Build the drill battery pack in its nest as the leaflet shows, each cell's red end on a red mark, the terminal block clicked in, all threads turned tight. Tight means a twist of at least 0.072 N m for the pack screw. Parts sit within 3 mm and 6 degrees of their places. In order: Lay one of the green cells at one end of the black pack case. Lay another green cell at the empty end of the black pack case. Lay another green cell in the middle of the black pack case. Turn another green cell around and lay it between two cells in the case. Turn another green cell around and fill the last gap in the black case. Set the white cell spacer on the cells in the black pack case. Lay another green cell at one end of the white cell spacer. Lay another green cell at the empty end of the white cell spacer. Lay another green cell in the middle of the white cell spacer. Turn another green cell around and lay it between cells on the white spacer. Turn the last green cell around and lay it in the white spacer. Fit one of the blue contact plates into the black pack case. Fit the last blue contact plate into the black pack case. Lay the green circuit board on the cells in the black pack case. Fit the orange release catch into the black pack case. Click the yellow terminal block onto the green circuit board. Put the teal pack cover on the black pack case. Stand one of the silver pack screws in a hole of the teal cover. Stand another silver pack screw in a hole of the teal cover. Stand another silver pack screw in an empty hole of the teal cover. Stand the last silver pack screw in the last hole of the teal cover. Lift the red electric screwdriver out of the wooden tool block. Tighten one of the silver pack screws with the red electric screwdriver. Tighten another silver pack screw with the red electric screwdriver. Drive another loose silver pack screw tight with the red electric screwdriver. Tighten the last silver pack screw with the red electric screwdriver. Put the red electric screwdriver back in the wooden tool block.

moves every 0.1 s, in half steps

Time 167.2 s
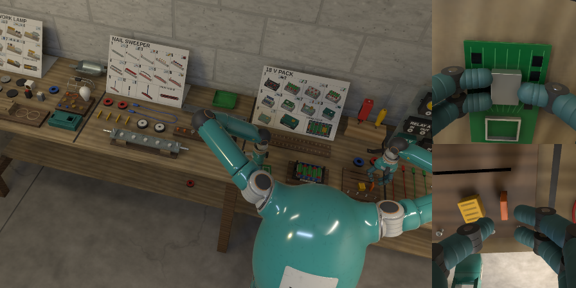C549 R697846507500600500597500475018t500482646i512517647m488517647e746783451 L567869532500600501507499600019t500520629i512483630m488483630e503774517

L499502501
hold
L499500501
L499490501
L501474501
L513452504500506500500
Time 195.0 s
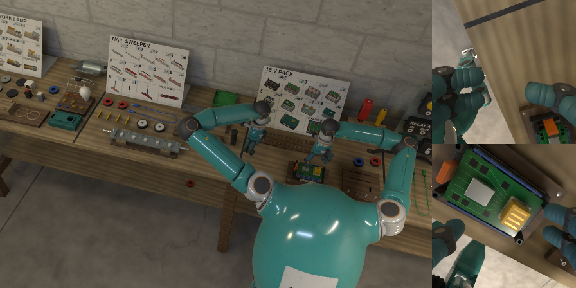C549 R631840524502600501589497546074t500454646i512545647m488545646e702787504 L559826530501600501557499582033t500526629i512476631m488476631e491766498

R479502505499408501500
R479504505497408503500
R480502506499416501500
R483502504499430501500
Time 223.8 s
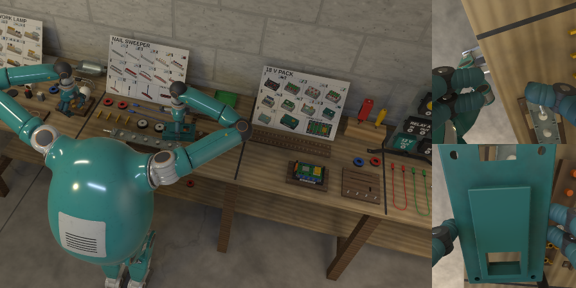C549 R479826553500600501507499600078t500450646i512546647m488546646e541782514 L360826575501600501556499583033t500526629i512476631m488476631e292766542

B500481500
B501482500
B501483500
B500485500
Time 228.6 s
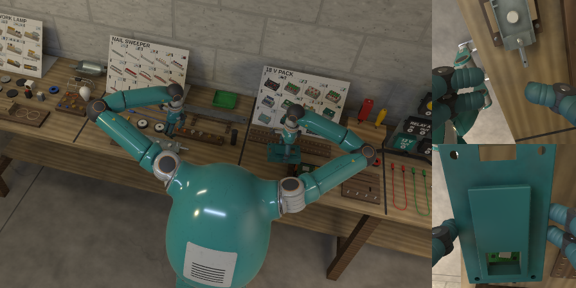C549 R595826527500600501507499600078t500450646i512546647m488546646e657782488 L476826549501600501556499583033t500526629i512476631m488476631e408766516

B500459500
B500460500
B500460500
B500460500
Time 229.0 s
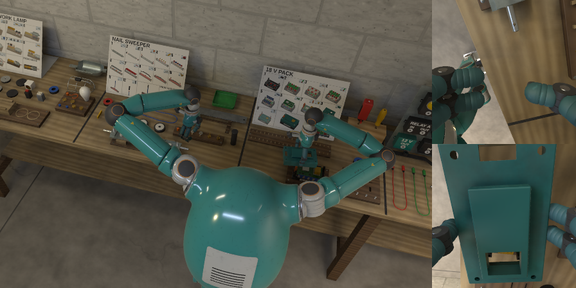C549 R612826523500600501507499600078t500450646i512546647m488546646e675782484 L493826545501600501556499583033t500526629i512476631m488476631e425766512

B501462500
B501462500
B500463500
B500463500
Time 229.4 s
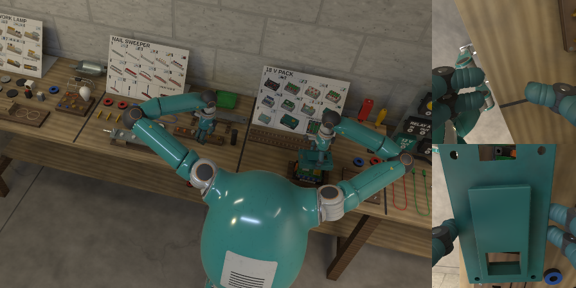C549 R627826520500600501507499600078t500450646i512546647m488546646e691782481 L508826542501600501556499583033t500526629i512476631m488476631e442766509

B500464500
B500465500
B500465500
B500467500
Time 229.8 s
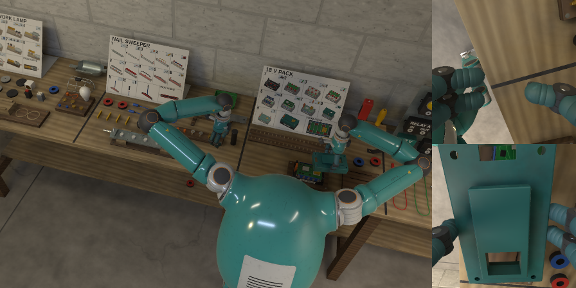C549 R644826516500600501507499600078t500450646i512546647m488546646e706782478 L525826538501600501556499583033t500526629i512476631m488476631e457766505

B500468500
B500470500
B500471500
B500472500
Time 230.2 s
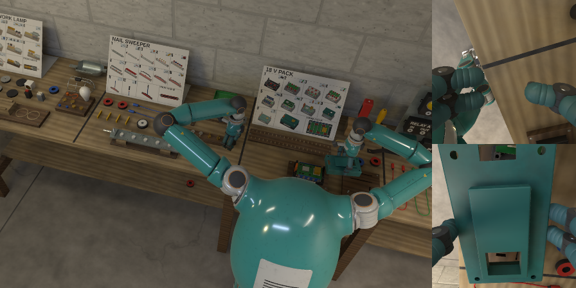C549 R657826513500600501507499600078t500450646i512546647m488546646e719782475 L538826535501600501556499583033t500526629i512476631m488476631e470766502

B500473500
B500475499
B500476499
B500478500
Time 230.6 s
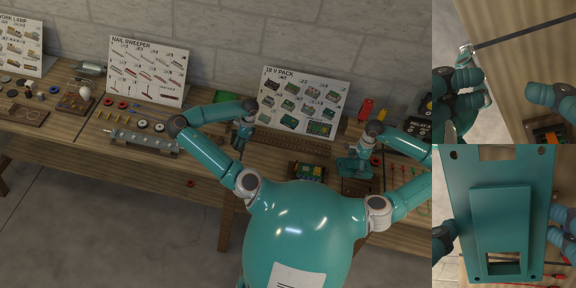C549 R668826510500600501507499600078t500450646i512546647m488546646e730782472 L549826532501600501556499583033t500526629i512476631m488476631e481766500

B500479501
B500481500
B500483500
B500485500
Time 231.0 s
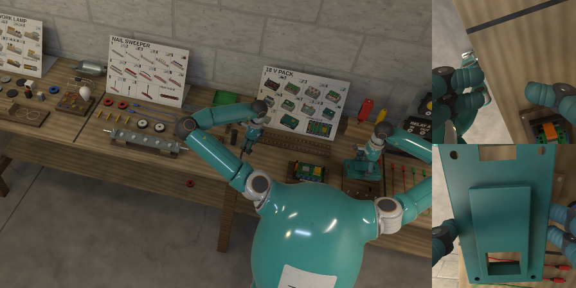C549 R676826508500600501507499600078t500450646i512546647m488546646e738782470 L557826530500600501556499583033t500526629i512476631m488476631e489766498

B500486500
B500488500
B500490500
B500492500
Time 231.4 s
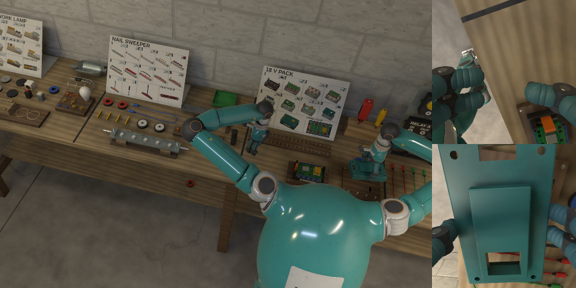C549 R681826507500600501507499600078t500450646i512546647m488546646e743782469 L562826529500600501556499583033t500526629i512476631m488476631e494766497

B500494500
B500495500
hold
hold
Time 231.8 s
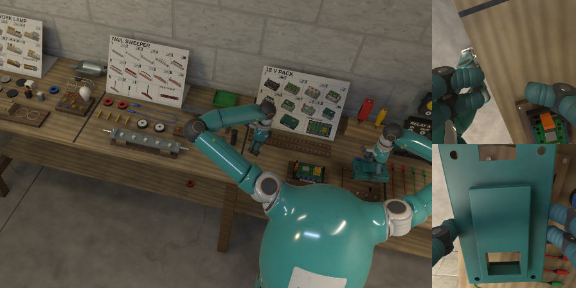C549 R683826507500600501507499600078t500450646i512546647m488546646e746782468 L564826529501600501556499583033t500526629i512476631m488476631e496766497

hold
hold
hold
hold
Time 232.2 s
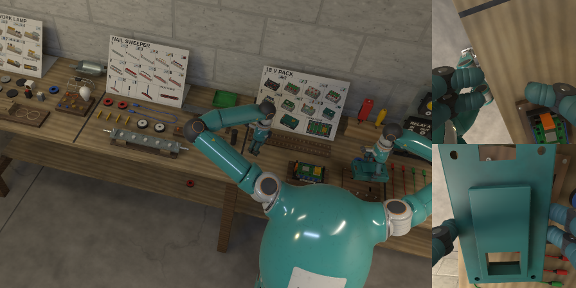C549 R683826507500600501507499600078t500450646i512546647m488546646e745782468 L564826529501600501556499583033t500526629i512476631m488476631e496766497

R486504503500502500500
R466508510
R439514520500504500500
R413520529499508501500
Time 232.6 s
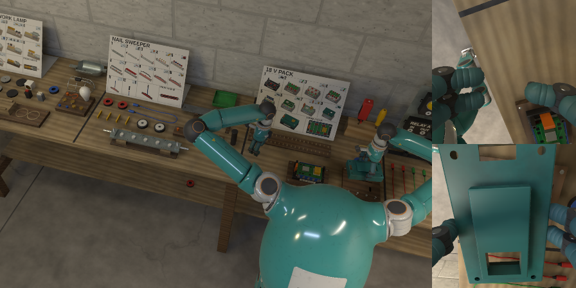C549 R678827508500600501508499600078t500450646i512546647m488546646e741784476 L564826529501600501556499583033t500526629i512476631m488476631e496766497

R394526536499510501500
R384530537499512501500e410512594
R378532538499512501500
R381530537500510500500
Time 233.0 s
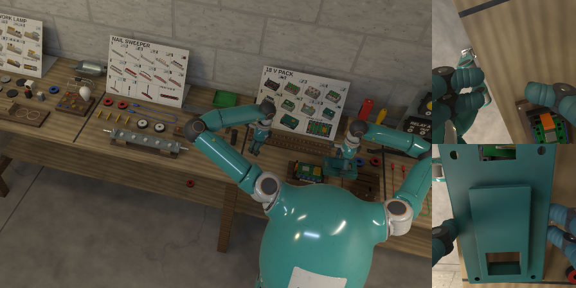C549 R652834517500600499517501598078t500450646i512546647m488546646e722787496 L564826529500600501556499583033t500526629i512476631m488476631e496766497

R387528534501510501500
R402524530500508503500
R429516521500506503500
R457510515501504501500
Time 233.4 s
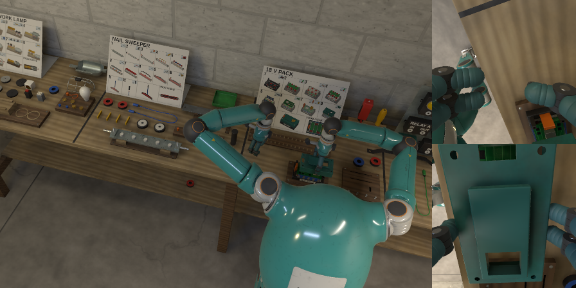C549 R631840524500600498523502597078t500450646i512546647m488546646e703790507 L564826529500600501556499583033t500526629i512476631m488476631e496766497

R482504508
hold
hold
hold
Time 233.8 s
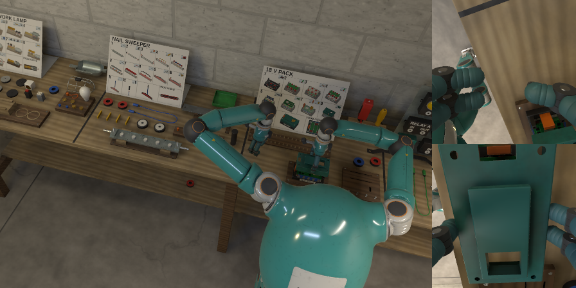C549 R629840525499600499524501597078t500450646i512546647m488546646e701790508 L564826529501600501556499583033t500526629i512476631m488476631e496766497

R494502500498500493500
R490504499498500487500
R492508500500500489500
R497512500
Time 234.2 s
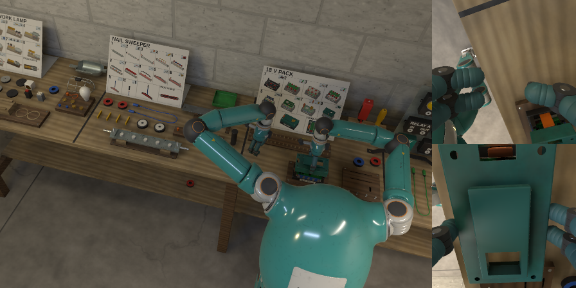C549 R627841525506600498524500597078t500450646i512546647m488546646e696790509 L564826529501600501556499583033t500526629i512476631m488476631e496766497

R500516500500500500500
R501514499
R500510500
R500508500
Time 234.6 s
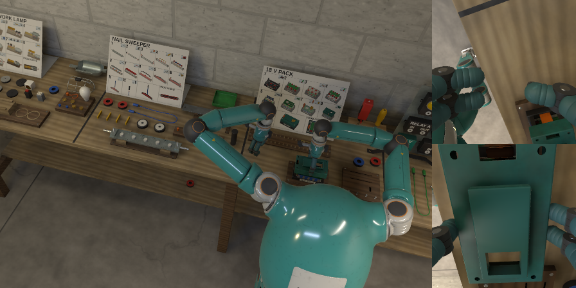C549 R627844525506600498524500597078t500450646i512546647m488546646e696791509 L564826529501600501556499583033t500526629i512476631m488476631e496766497

R503504500
R507500498
R506500500
R504502498500500503500
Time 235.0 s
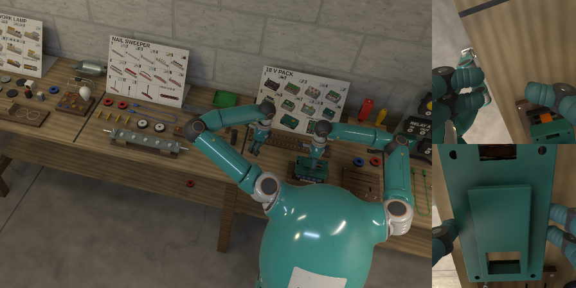C549 R628845525506600498524500597078t500450646i512546646m488546646e697792509 L564826529501600501556499583033t500526629i512476631m488476631e496766497

R504502501499500507500
R504504501498500511500
R504506504496500510500
R503506506495500506500
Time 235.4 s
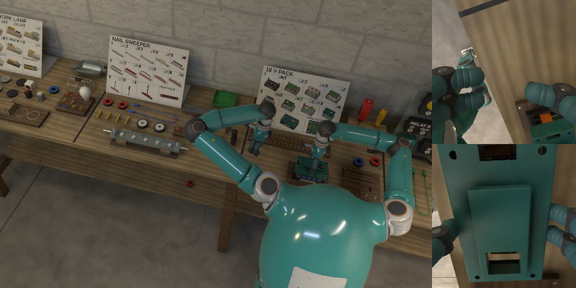C549 R629846525499600497524503597078t500450646i512546646m488546646e701794508 L564826529501600501556499583033t500526629i512476631m488476631e496766497

R500504503
R500504500
R498504496
hold
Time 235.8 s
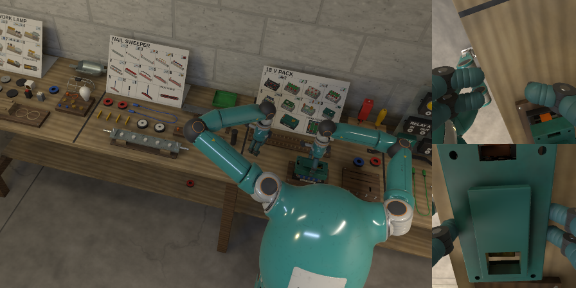C549 R629847525498600495524505597078t500450646i512546646m488546646e701795508 L564826529501600501556499583033t500526629i512476631m488476631e496766497

R498502496503500500500
R498502496507500498500
R500504497507500498500
R500504500504500498500
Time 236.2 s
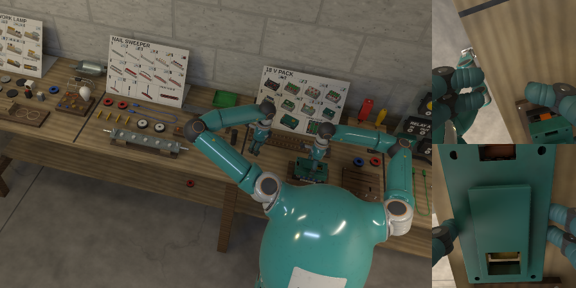C549 R628848525499600499524501597078t500450646i512546646m488546646e701795508 L564826529501600501556499583033t500526629i512476631m488476631e496766497

hold
R500500500
hold
hold
R500504500501500499500
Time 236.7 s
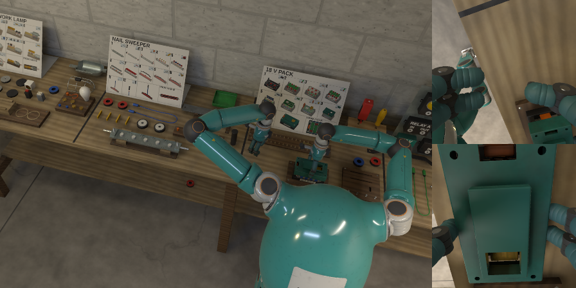C549 R628848525499600499524501597078t500450646i512546646m488546646e701795508 L564826529501600501556499583033t500526629i512476631m488476631e496766497

R500508500500500497500
R500510500
R500510500
R500510500
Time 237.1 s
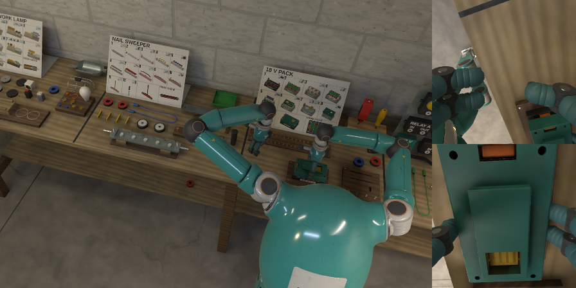C549 R628850525500600499524500597078t500450646i512546646m488546646e700796508 L564826529501600501556499583033t500526629i512476631m488476631e496766497

R500508500
R500506500
R501504499
hold
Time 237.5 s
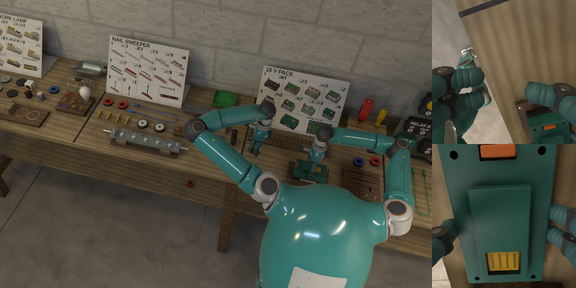C549 R628852525500600499524500597078t500450646i512546646m488546646e701797508 L564826529501600501556499583033t500526629i512476631m488476631e496766497

hold
R501500501
hold
hold
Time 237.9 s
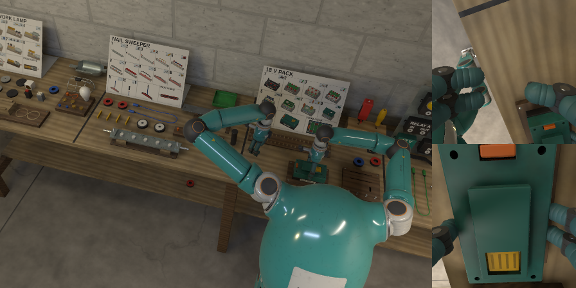C549 R628852525500600499524500597079t500450646i512546647m488546647e701797508 L564826529501600501556499583033t500526629i512476631m488476631e496766497

Rt500511500i500491500m500491500
Rt500504500i500497500m500497500
Rt500499500i500501500m500501500
Rt500498500i500502500m500502500
Rt500497500i500503500m500503500
R500500500t500496500i500504500m500504500
Rt500495500i500506500m500506500
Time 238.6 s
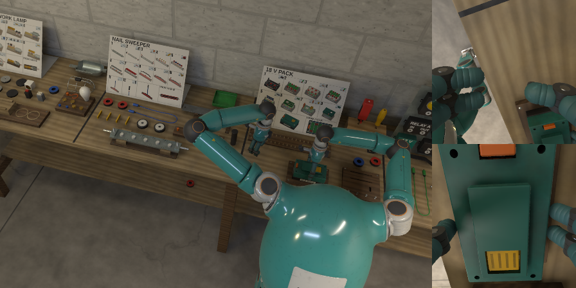C549 R629852525501600499524500597085t500447646i512549647m488549647e701797508 L564826529501600501556499583033t500526629i512476631m488476631e496766497

Rt500498500
hold
hold
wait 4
R501484499
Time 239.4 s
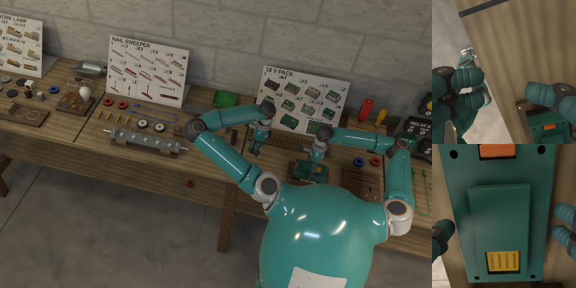C549 R628852525501600499524500597092t500444646i512554647m488553647e701797508 L564826529501600501556499583033t500526629i512476631m488476631e496766497

R503468497
R511460494
R526460489500498500500t500508500i500496500m500496500
R546476477t500515495i500488497m500488497e545480481
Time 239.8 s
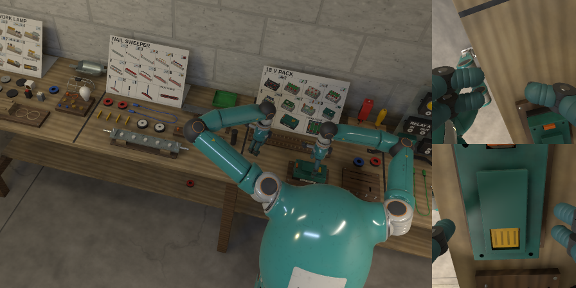C549 R631844523500600499523500597090t500446646i512553647m488553647e703793507 L564826529501600501556499583033t500526629i512476631m488476631e496766497

R565498468t500514494i500488496m500488496
R586516457500498500500t500508495i500487490m500487490
R604526449t500504495i500486486m500487486
R614530444500498500500t500510491i500488489m500488489
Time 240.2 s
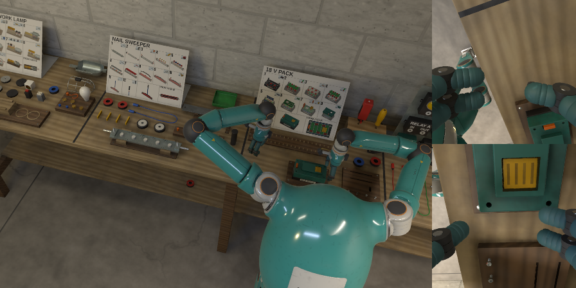C549 R649846514500600500522500597059t500460640i512536637m488536637e721793498 L564826529501600501556499583033t500526629i512476631m488476631e496766497

R614532441t500511489i500489493m500489493
R598534449500498500500t500508492i500491498m500490498e585502410
R578536460t500504496i500488499m500488499
R546534477499498499500t500503500i500493500m500493500
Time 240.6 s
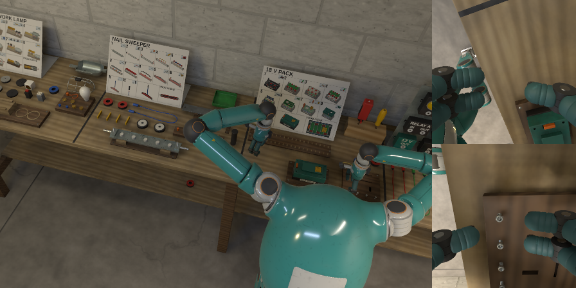C549 R670854503500600500521500598035t500471629i512523631m488523631e741795479 L564826529501600501556499583033t500526629i512476631m488476631e496766496

R519530491t500505501i500495500m500495500
R506518497t500507500i500496500m500496500
hold
Rt500504500
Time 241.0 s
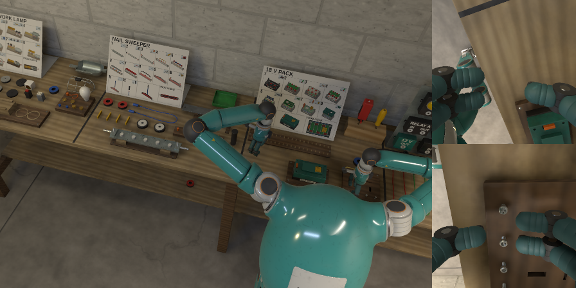C549 R673858502500600500520500598023t500477630i512517631m488517631e743797476 L564826529501600501556499583033t500526629i512476631m488476631e496766497

R500500500t500504500
Rt500504500
R499502501t500500499i500499500m500499500
R496512502t500501499i500498499m500499499
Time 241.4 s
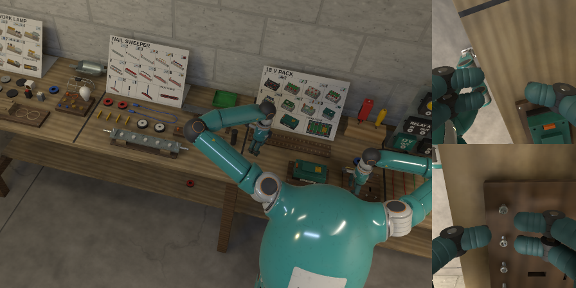C549 R673858502500600500520500598018t500481629i512516631m488516631e743797476 L564826529501600501556499583033t500526629i512476631m488476631e496766497

R493524502i500499500m500499500
R494530503t500502500
R496528502t500502500i500501500m500501500
R500518500i500501500m500501500
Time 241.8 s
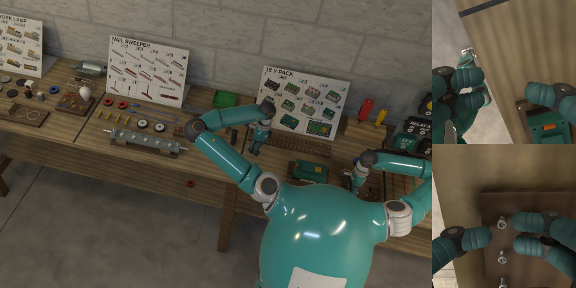C549 R672864502500600500520500598016t500482629i512515630m488515630e742800478 L564826529501600501556499583033t500526629i512476631m488476631e496766497

hold
R500502500
Rt500504500i500496500m500496500
Rt500505500i500495500m500495500
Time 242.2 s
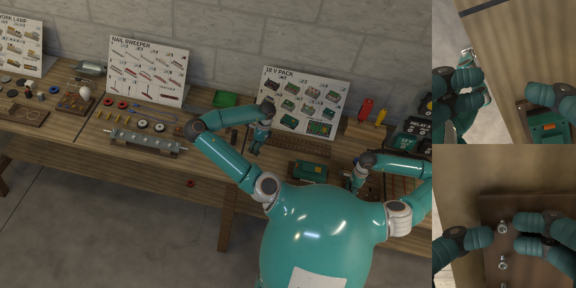C549 R672865502500600500520500598015t500483629i512515630m488515630e742801478 L564826529501600501556499583033t500526629i512476631m488476631e496766497

hold
Rt500504500i500495500m500495500
Ri500495500m500495500
Rt500503500i500495500m500495500
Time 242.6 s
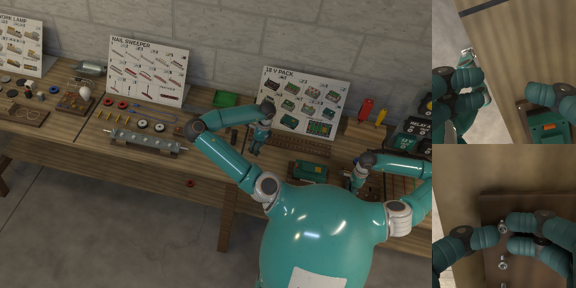C549 R672865502500600500520500598004t500488629i512510631m488509631e742801478 L564826529501600501556499583033t500526629i512476631m488476631e496766497

Rt500499500i500499500m500495500
Rt500500499i500499499m500500499
hold
Rt500502499i500498499m500501499
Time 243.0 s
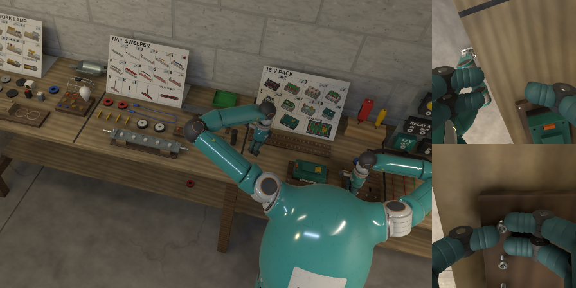C549 R672865502500600500520500598003t500488629i512509631m488507630e742801478 L564826529501600501556499583033t500526629i512476631m488476631e496766497

Rt500502500
hold
hold
R500494500m500499501
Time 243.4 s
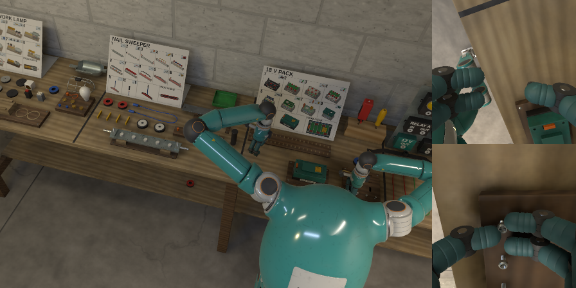C549 R672865502500600500520500598002t500489629i512509631m488507630e742801478 L564826529501600501556499583033t500526629i512476631m488476631e496766497

R500488500
R500484500
R500480500
R497474503
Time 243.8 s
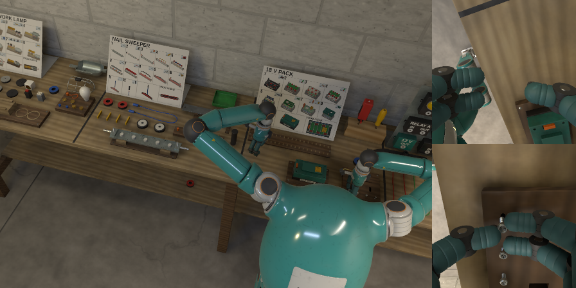C549 R672861502500600500520500598002t500489629i512509631m488506630e742799478 L564826529501600501556499583033t500526629i512476631m488476631e496766497

R492470509
R476468526
R458468546500498500500
R436468566
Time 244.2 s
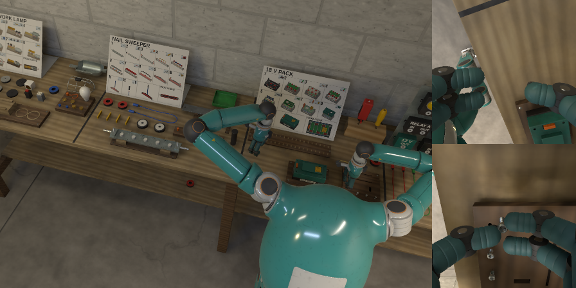C549 R667855508500600500520500598002t500489629i512509631m488506630e737797484 L564826529500600501556499583033t500526629i512476631m488476631e496766497

R424468580500496500500e424488577
R423472581
R432476571
R452484549500498500500
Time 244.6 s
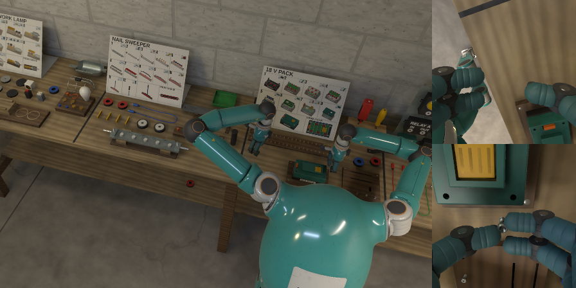C549 R651848524500600499518501598002t500489629i512509631m488506630e720795499 L564826529500600501556499583033t500526629i512476631m488476631e496766497

R473490529
R486496515
hold
R500500500501500501500
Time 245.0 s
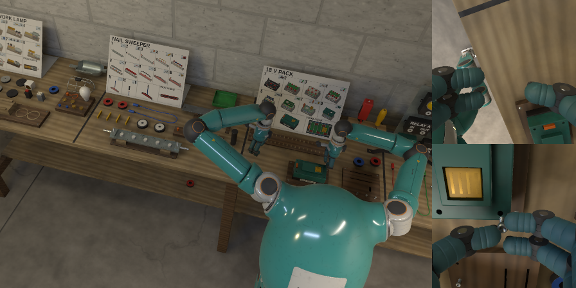C549 R647847528500600499517501598002t500489629i512509631m488506630e716794502 L564826529501600501556499583033t500526629i512476631m488476631e496766497

hold
hold
R497506497
R494510497
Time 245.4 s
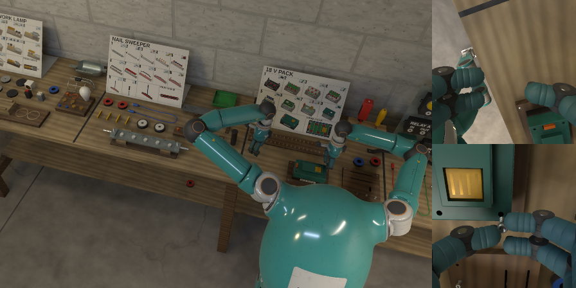C549 R647847528500600500517500598002t500489629i512509631m488506630e716795501 L564826529501600501556499583033t500526629i512476631m488476631e496766497

R497510497
hold
hold
hold
R500502500
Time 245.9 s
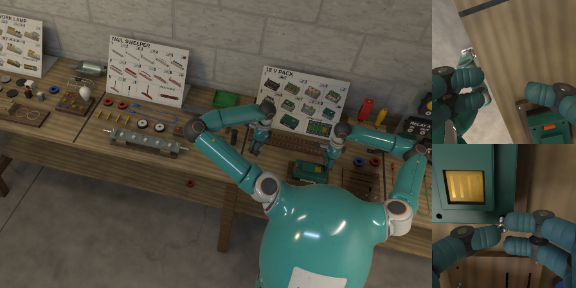C549 R647849528500600500517500598002t500489629i512509631m488506630e716795502 L564826529501600501556499583033t500526629i512476631m488476631e496766497

hold
R501504499
R503506500
R503506500
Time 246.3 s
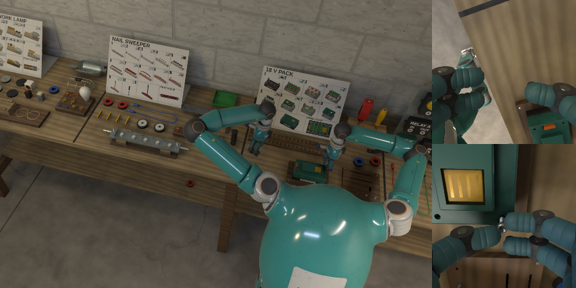C549 R647850528500600500517500598002t500489629i512509631m488506630e716796501 L564826529501600501556499583033t500526629i512476631m488476631e496766497

R503506500
R500506500
R500504500
R500502500
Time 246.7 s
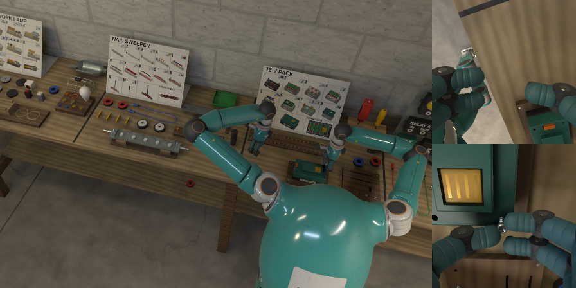C549 R647851528500600500517500598002t500489629i512509631m488506630e716797501 L564826529501600501556499583033t500526629i512476631m488476631e496766497

hold
hold
R500502500
R500504500
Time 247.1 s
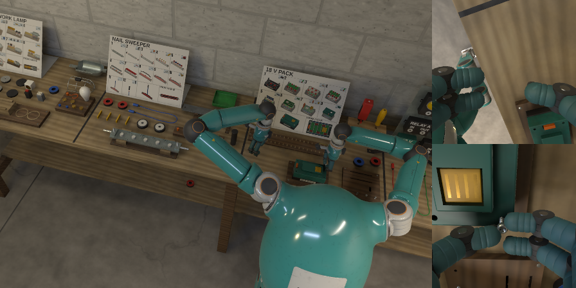C549 R647851528500600500517500598002t500489629i512509631m488506630e716797501 L564826529501600501556499583033t500526629i512476631m488476631e496766497

R500506500t500501500i500499500
Rt500499500i500501500m500501500
Rt500497500i500502500m500503500
Rt500496500i500504500m500504500
